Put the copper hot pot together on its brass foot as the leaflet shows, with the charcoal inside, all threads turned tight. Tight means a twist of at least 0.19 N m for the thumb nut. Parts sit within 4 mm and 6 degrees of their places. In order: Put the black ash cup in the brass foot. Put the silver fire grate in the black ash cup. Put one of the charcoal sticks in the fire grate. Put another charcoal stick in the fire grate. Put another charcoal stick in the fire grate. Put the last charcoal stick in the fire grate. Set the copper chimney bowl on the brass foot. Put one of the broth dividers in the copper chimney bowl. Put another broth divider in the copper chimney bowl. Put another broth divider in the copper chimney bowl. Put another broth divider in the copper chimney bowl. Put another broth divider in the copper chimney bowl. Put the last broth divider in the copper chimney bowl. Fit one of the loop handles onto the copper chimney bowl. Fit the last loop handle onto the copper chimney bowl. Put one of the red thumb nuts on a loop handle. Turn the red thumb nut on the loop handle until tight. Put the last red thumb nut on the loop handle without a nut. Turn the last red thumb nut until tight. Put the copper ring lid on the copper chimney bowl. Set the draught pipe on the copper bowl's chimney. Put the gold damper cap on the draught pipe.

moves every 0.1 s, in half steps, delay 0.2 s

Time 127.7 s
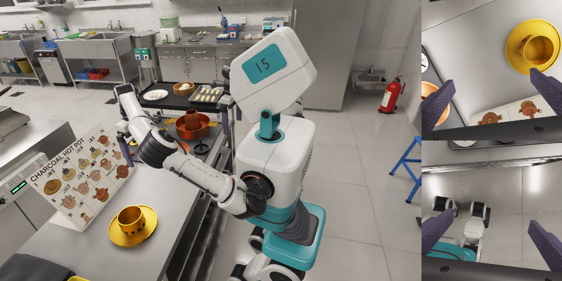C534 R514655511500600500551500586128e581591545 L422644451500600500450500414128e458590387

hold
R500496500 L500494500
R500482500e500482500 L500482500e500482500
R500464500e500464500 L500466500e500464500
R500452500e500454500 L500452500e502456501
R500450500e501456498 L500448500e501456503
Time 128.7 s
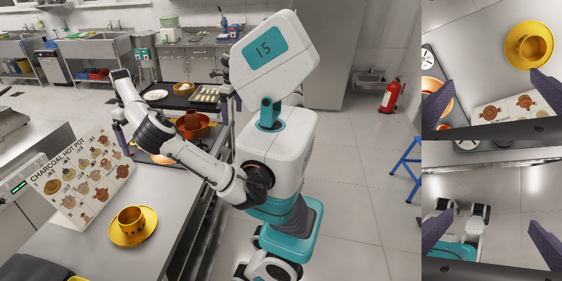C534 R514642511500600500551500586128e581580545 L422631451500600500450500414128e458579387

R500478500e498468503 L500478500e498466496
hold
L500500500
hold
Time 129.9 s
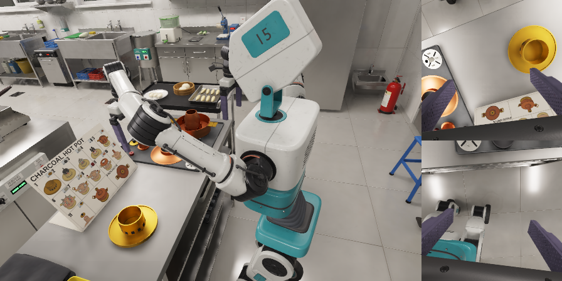C534 R514636511500600500551500586128e581572545 L423626451508600503453506412128e456572386

L526498498524476446500e475536469
L521486497529474440500e473544465
L512472496534472436500e474548460
L498460492536472435500e475550459
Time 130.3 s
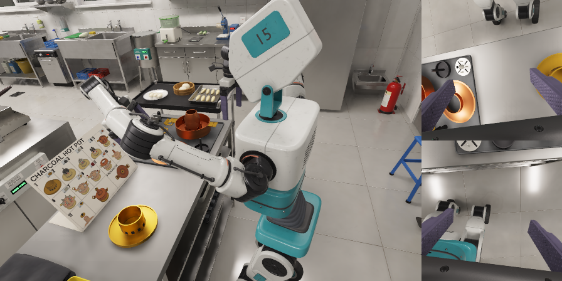C534 R514636511500600500551500586128e581572545 L429626451540588524475535410128e452578381

L481448485537472438500e477552458
L466440475539472442500e481552456
L454438464541472446500e487550455
L446442454540474452500e492546458
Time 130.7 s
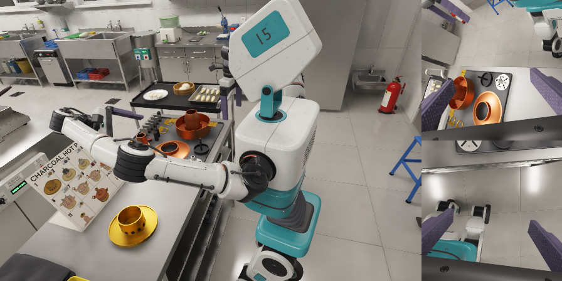C534 R514635511500600500551500586128e581572545 L427617448565551556517562423128e446589372

L444448450535476459500e494542462
L448454448532480466500e498536467
L454464450527482475500e496528473
L465474459520486482500e500520478
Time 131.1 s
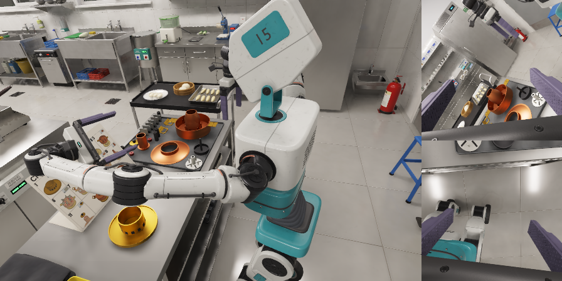C534 R514636511500600500551500586128e581572545 L415605438563510577552569449128e444599363

L477484473512492489500e501514488
L489492488508496496500
hold
hold
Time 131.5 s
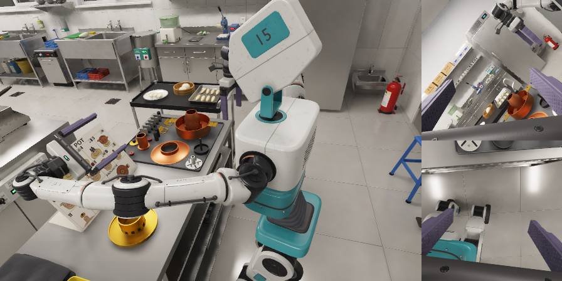C534 R514636511500600500551500586128e581572545 L409600430556492583564568463128e444604358

hold
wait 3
L501498503
L501494506
L503492509500502500500
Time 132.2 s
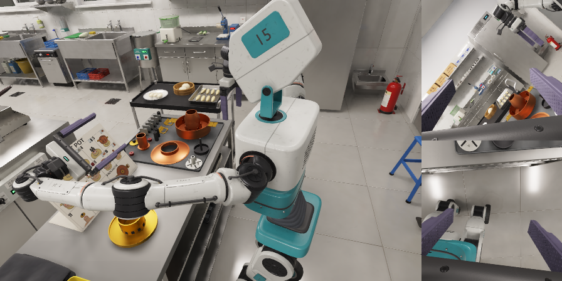C534 R514636511500600500551500586128e581572545 L409600430556491583564568464128e444604358

L502490511
L503490514501502498500e496506507
L503486517e495508504
L503486517501502498500e494506508
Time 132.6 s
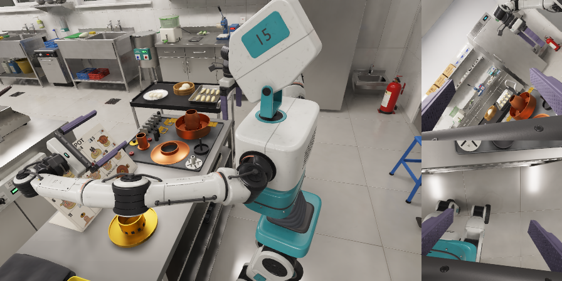C534 R514636511500600500551500586128e581572545 L409598432556491582564568464128e444603359

L504482519501502498500e495502511
L504480522502502497500e495504511
L504478522502502497500e497502512
L504476522502502497500e497504512
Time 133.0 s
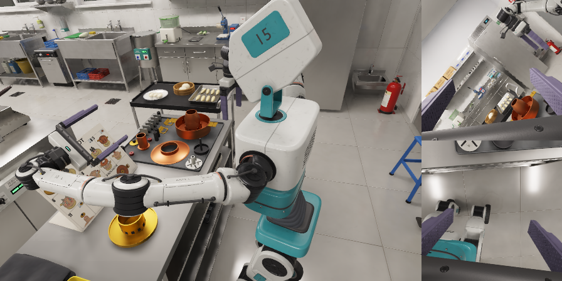C534 R514636511500600500551500586128e581572545 L410595436558490581564568463128e443605361

L504472522502502497500e497506512
L506472523504502498500e493508514
L505468525505502496500e494508516
L505466525504502493500e493510517
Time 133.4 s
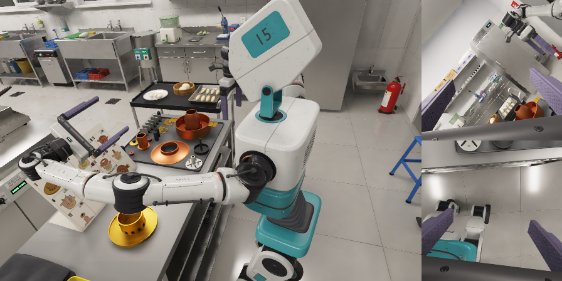C534 R514636511500600500551500586128e581572545 L411589441559487580565567463128e442606364

L504464522506502492500e493508517
L503462521507502493500e494512520
L502458518507502493500e497510519
L500458517507502490500e497512519
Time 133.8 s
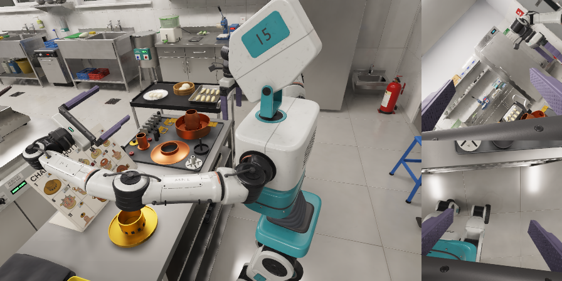C534 R514636511500600500551500586128e581572545 L412581447560481578567565464128e441607367

L498456513508500488500e495514514
L496456509509500487500e495514514
L493454507510502485500e497514519
L489452502511502483500e497520522
